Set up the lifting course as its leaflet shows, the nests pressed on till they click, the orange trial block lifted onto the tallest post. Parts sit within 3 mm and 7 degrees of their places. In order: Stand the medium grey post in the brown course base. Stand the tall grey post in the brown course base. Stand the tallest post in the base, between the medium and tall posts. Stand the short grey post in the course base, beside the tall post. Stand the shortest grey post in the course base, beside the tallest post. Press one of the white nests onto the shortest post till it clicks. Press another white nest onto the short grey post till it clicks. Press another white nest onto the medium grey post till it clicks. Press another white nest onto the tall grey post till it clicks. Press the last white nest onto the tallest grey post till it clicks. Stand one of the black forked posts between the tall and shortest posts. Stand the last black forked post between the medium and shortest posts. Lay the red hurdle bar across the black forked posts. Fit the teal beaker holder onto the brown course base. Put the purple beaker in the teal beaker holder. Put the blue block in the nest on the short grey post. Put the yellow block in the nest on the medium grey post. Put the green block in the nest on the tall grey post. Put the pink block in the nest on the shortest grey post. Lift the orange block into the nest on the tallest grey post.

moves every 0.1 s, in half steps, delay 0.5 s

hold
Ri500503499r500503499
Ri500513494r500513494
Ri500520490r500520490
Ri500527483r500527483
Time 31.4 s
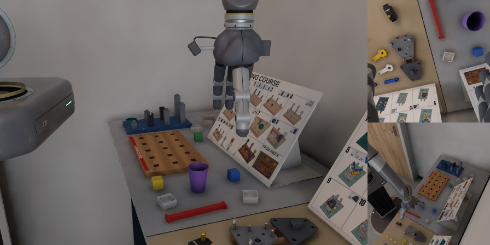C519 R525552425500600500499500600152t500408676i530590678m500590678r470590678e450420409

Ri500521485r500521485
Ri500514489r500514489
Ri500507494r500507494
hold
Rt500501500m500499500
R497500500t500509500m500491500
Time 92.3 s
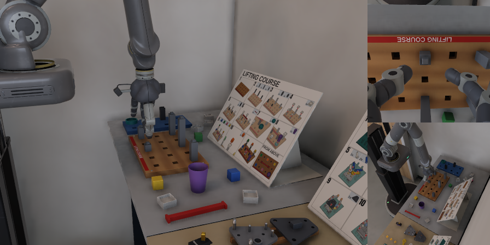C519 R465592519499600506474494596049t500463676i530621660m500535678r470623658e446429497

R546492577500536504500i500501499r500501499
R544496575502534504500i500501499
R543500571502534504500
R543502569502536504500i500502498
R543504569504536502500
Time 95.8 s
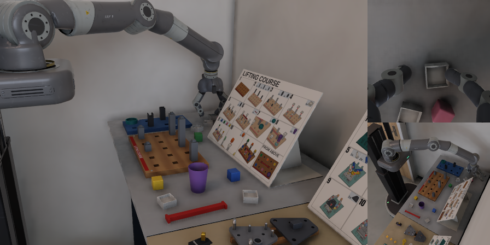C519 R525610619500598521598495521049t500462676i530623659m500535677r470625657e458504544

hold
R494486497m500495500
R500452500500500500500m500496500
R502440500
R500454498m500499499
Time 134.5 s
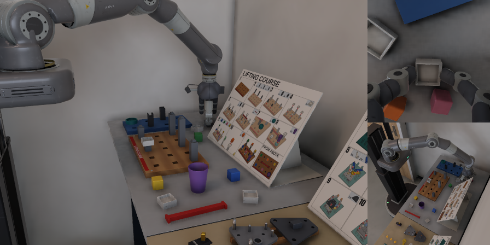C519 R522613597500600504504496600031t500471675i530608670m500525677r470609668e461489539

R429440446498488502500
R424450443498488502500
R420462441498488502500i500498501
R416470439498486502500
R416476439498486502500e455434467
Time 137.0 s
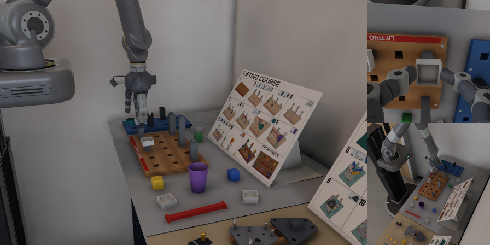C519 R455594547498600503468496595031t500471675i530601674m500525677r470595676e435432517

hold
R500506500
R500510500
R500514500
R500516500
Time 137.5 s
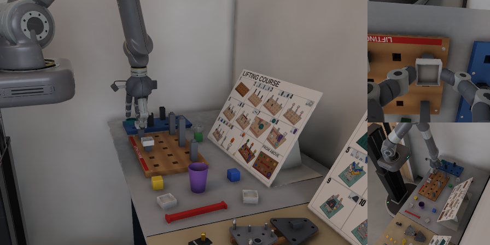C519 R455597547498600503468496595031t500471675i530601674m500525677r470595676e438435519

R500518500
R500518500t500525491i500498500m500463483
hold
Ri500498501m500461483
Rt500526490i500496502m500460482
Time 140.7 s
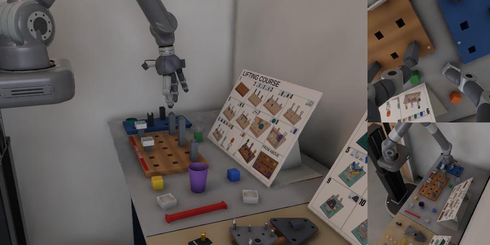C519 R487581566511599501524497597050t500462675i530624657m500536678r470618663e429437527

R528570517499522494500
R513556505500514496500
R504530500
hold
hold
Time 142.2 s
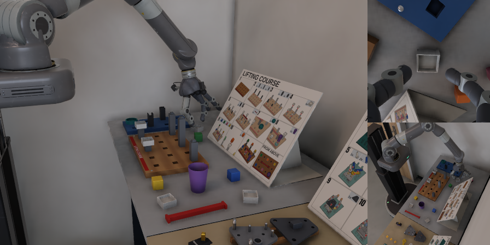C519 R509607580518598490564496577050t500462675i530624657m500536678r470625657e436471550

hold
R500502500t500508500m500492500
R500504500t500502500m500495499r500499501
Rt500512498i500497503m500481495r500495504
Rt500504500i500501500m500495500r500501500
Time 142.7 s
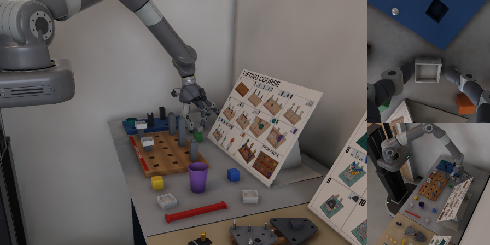C519 R509613580518598490563496577050t500462675i530624657m500536678r470625657e437475551

Rt500500501r500501499
Rt500508498i500498502m500488497r500500501
Rt500520493i500494505m500470487r500494505
Rt500529489i500493506m500459479r500493506
Ri500492506m500461480r500492506
Rt500529489i500492506m500460480r500492506
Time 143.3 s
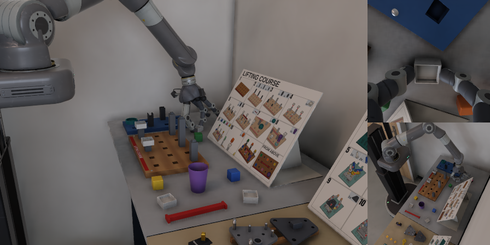C519 R509613580518598490563496577034t500468675i530624658m500526677r470622659e437475551

R500498500i500492506r500492506
R500484498i500492505r500492505
R500464496500502500500i500492505m500461481r500492505
R501438492500506500500t500527489i500492505r500492505
R499420488500508500500t500527490i500492505r500492505
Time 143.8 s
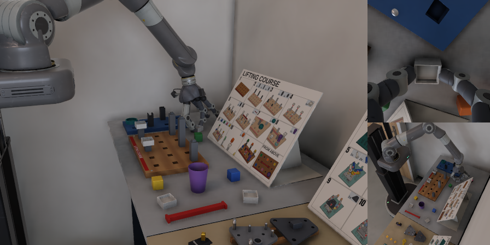C519 R509613580518598490563496577031t500470675i530618663m500524676r470617663e437475551

R499410474500510500500
R499408458500514500500
R496414443500516502500e473434469
R495422431498516502500e475438467
R495436419498518502500e482442462
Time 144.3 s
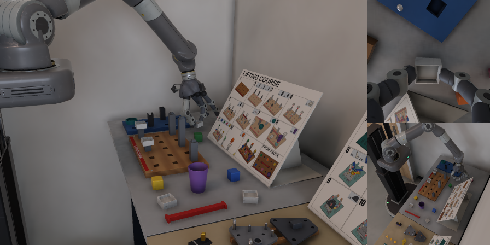C519 R510605579518598490565496576031t500470675i530605671m500524676r470605672e436469549

R496448409498520500500
R494462403498520502500
R493472399498518502500
R493482397498518502500
R495490395500520500500
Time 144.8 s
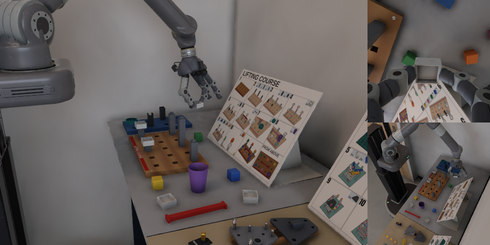C519 R509582567517598489574495567031t500470675i530600675m500524676r470599675e429450540

R495500397500520500500
R493508397498518502500
R493518397498516502500
R495526399498516500500e524498481
R494538407500514500500e534508488
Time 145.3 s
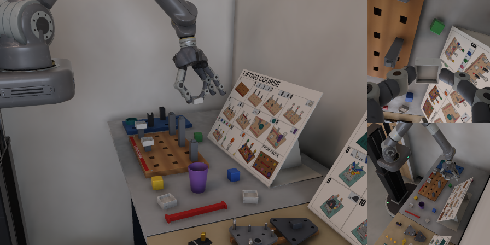C519 R507572540514598486584495553031t500470675i530600675m500524676r470599675e427437529

R495546419500512500500e541514488
R496548443498508500500
R497542470498504500500
R497524488500502500500
hold
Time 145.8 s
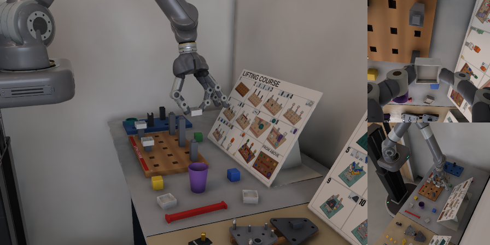C519 R505575512512598483592495538031t500470675i530600675m500524676r470599675e432433520

R500500500
hold
hold
hold
R500510500
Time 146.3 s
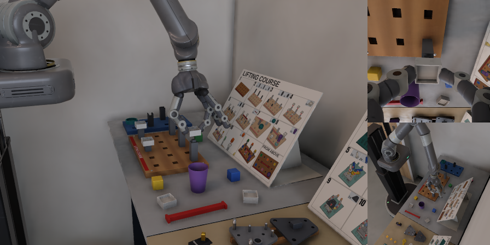C519 R504586498510598482595496532031t500470675i530599675m500524676r470599675e441437519

R502520500500502502500
R502522500
R500518500
R498514500
R500512500
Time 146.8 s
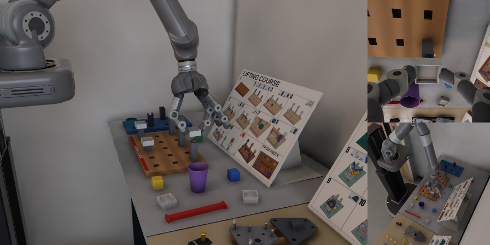C519 R504586498510598483595496532031t500470675i530599675m500524676r470599675e441437519

hold
hold
hold
R500506500
R500510500
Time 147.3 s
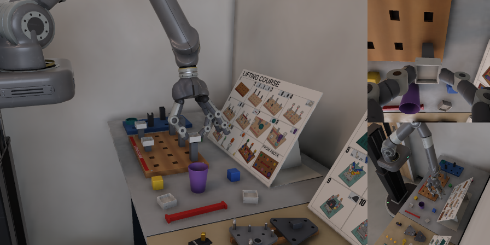C519 R504591498509598482595497531031t500470675i530599675m500524676r470599675e445441520

R500514500
R500516500
R500518500
R500518500
hold
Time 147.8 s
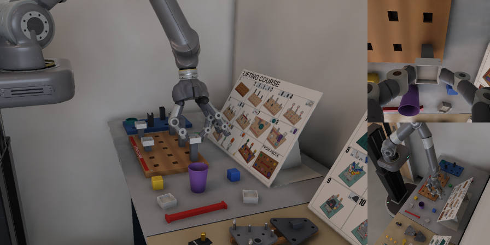C519 R504592498509598482595497531031t500470675i530599675m500524676r470599675e446441520

Rt500528490m500460481
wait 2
R500510498t500515496m500478493
R500502498t500499500m500499500
R500502500t500499500m500501500
Rt500498500m500502500
Rt500497500m500503500
Rt500494500i500507496m500507500r500507496
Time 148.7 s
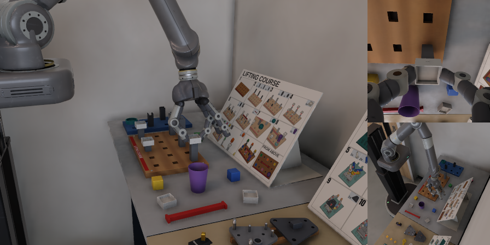C519 R504593498509598482595497531031t500470675i530599675m500525676r470599675e446442520

Rt500493501i500514491m500508501r500515491
Rt500496501i500519487r500519487
R500496498r500516488
R505480490500502500500i500511491r500510492
R512464481502504500500i500507494r500507494
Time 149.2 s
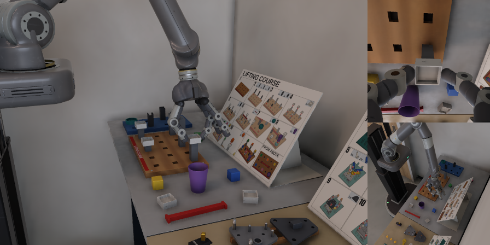C519 R504593498509598482595497531038t500467675i530600675m500528677r470599675e446442520

R528460461504508500500
R543466438506512503500i500503498
R554478425508514503500
R557490418508516501500
R557500416508518501500
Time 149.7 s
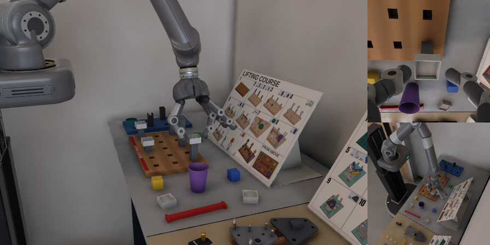C519 R505590497509598482595497530050t500462676i530621660m500535678r470621660e445441519

R557508418510520501500
R557514420510520501500e556528446
R555520419510518499500e556534446
R553528421508518499500
R553534423508518499500
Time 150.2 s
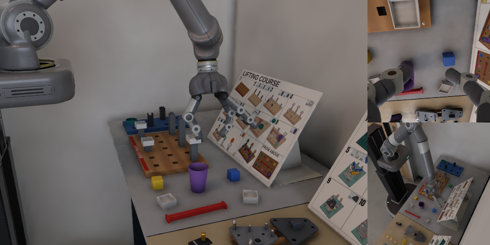C519 R518584479506599488598496518050t500462676i530625657m500535678r470624657e453438506

R548544431508514497500
R541552440506512497500
R526550461504510498500
R514542481502506498500
R505524494
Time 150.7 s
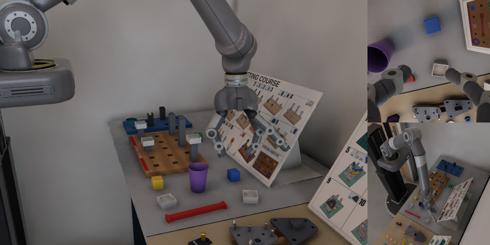C519 R533589457503600495600497499050t500462676i530625657m500535678r470624657e469447491

hold
R500498502500500498500
hold
R500500500
hold
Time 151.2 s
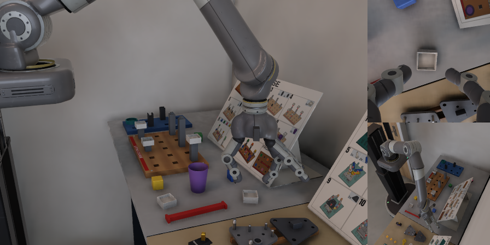C519 R541602445503600499599497490050t500462676i530625657m500536678r470624657e480460479

R498508500
R498522500
R500534500
R500540500
R498536500
R500528500
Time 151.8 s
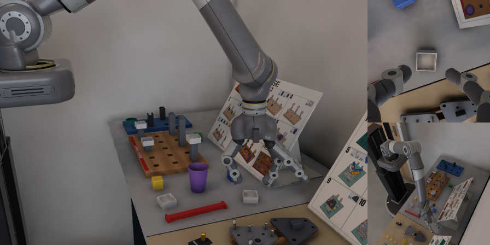C519 R541602445504600500599496490050t500462676i530625657m500536678r470624657e480460478

R500516500
R500506500
hold
hold
hold
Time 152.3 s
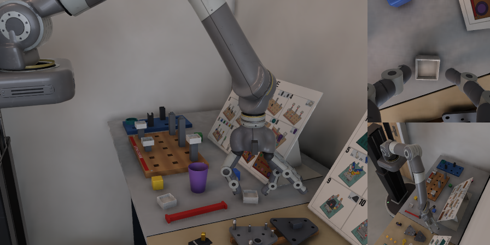C519 R541610445504600500599496490050t500462676i530625657m500536678r470624657e483465477

R500502500t500508500m500492500
R500504500t500503499m500496499
Rt500513497i500497502m500482495r500496504
Rt500505500i500500499m500496500r500501500
Rt500499501i500501499m500503502
Rt500508498i500499501m500487497r500499500
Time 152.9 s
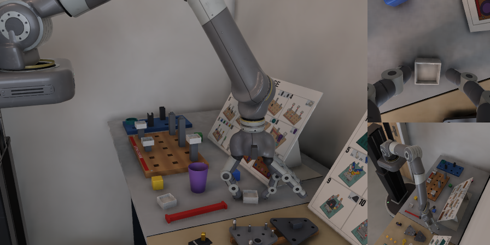C519 R541613445504600500599496490050t500462676i530625657m500535678r470624657e484467477

Rt500520493i500495504m500469488r500495504
Rt500528489i500493506m500459480r500492506
Ri500492506r500493505
Rt500529488i500492506m500460480r500496503
R500496500t500528489i500492506m500460481r500499501
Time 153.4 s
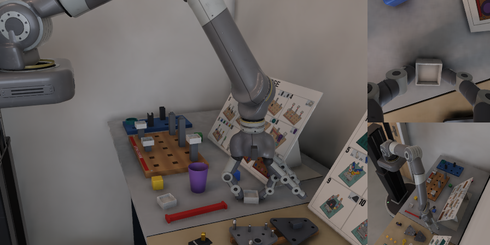C519 R541613445504600500599496490037t500468676i530624657m500529678r470624658e484467476

R500482500i500492505m500461481r500501500
R498462502t500527490i500492505
R495436510500498500500i500492505m500461482
R489420523500496500500i500492505r500497502
R477420546500494500500i500491504r500496503e455438539
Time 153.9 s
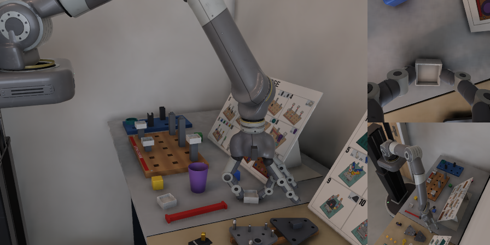C519 R541613445504600500599496490031t500471675i530614666m500525677r470608670e484467476

R465430567500494502500
R459442584500492502500t500525490i500495502m500462482r500499500
R456454590500490502500t500525491m500462483r500502498
R454464592500490502500m500463483r500503498
R453470596500488502500r500497502
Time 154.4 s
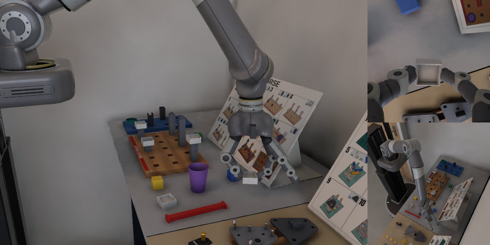C519 R539598449505600500600495492031t500471675i530601673m500525677r470607671e479457479

R451474597500488502500
R449478597500488502500r500497501
R451482597500488500500
R451486597500488500500t500524491r500499500
R449488597500488502500r500496502e453484543
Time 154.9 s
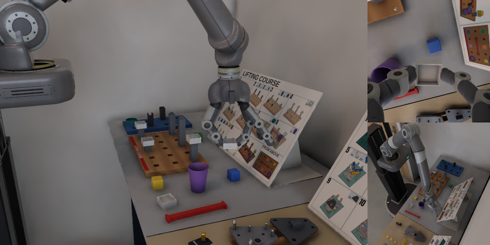C519 R527584472505600500600495501031t500471675i530595676m500525677r470607671e464442492

R451490597502488502500r500494503e453488541
R451492599502488502500
R451494599500488500500
R449496599500488500500r500497501
R449498597500488502500
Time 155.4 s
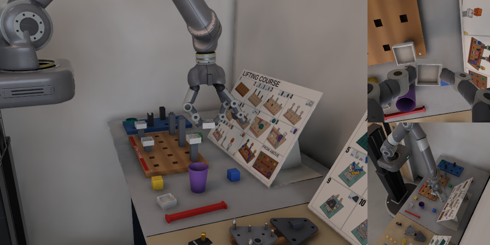C519 R514579499505600500599495512031t500471675i530595676m500525677r470602673e449434503

R451500597500490502500
R451504597502490500500
R451508595502490500500
R454510590500492500500
R464514573
